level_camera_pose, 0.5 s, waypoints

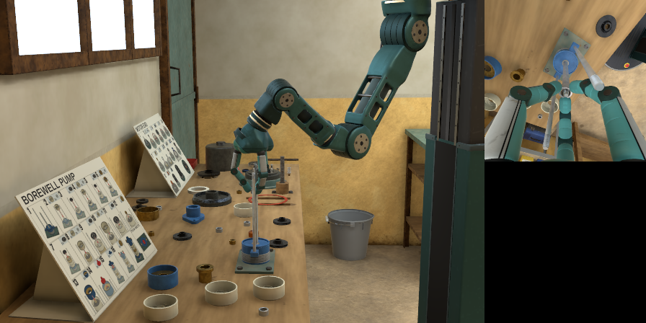R 25 363 1463, 0 100 0, 100 0 -8, 16, tips 0 -15 152, 14 8 152, -15 9 152. Base. Camera 565, 0 20 98, 100 2 0
R506591616500600500600500492016t500500500i500500500m500500500 B500500500

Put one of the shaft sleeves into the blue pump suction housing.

R506604616500600500600500493002t500510495i487492492m513492493
